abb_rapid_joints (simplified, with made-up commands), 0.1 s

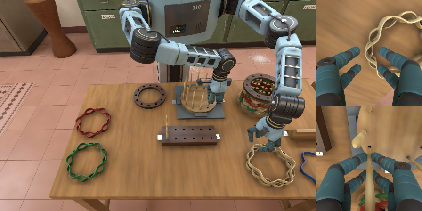R joints 95 1 -109 95 -87 71 104, 367 73 88, 0 0 -100, -98 21 0, 3, tips 19 -10 131, 19 10 131, -19 6 130, -19 -6 130. L joints 87 16 -107 47 -80 75 48, 612 165 77, 0 0 -100, 95 32 0, 31, tips 19 24 131, 19 -23 131, -19 -23 131, -19 23 131. Torso joints 725. Base. Camera 894 -263 742, -64 9 -76, 20 98 -5
T_ROB_R: MoveAbsJ [94.9,1.5,-109.0,94.8,-86.6,70.7,103.8], v10, fine, tool0;
T_ROB_R: g_MoveTo 2.9;
T_ROB_R: Set_thumb [18.6,-9.5,130.6];
T_ROB_R: Set_index [18.6,9.5,131.2];
T_ROB_R: Set_middle [-18.6,5.6,130.2];
T_ROB_R: Set_ring [-18.6,-5.8,130.0];
T_ROB_L: MoveAbsJ [87.2,16.5,-106.9,47.4,-79.7,75.3,48.3], v10, fine, tool0;
T_ROB_L: g_MoveTo 30.8;
T_ROB_L: Set_thumb [18.6,23.7,131.2];
T_ROB_L: Set_index [18.6,-23.3,131.4];
T_ROB_L: Set_middle [-18.6,-23.4,131.4];
T_ROB_L: Set_ring [-18.6,23.4,131.4];
Set_torso [724.9];
Set_base [0.0,0.0,0.0];

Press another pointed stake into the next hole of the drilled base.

T_ROB_R: MoveAbsJ [93.7,1.1,-110.2,94.3,-87.7,69.5,103.9], v50, fine, tool0;
T_ROB_R: g_MoveTo 0.0;
T_ROB_R: Set_thumb [18.6,-1.4,127.1];
T_ROB_R: Set_index [18.6,-4.2,124.5];
T_ROB_R: Set_middle [-18.6,-4.9,124.8];
T_ROB_R: Set_ring [-18.6,4.6,124.7];
T_ROB_L: g_MoveTo 31.3;
T_ROB_L: Set_thumb [18.6,23.5,131.3];
T_ROB_L: Set_index [18.6,-23.7,131.5];
T_ROB_L: Set_middle [-18.6,-23.6,131.5];
T_ROB_L: Set_ring [-18.6,23.7,131.4];
Set_base [-0.1,-0.1,0.0];
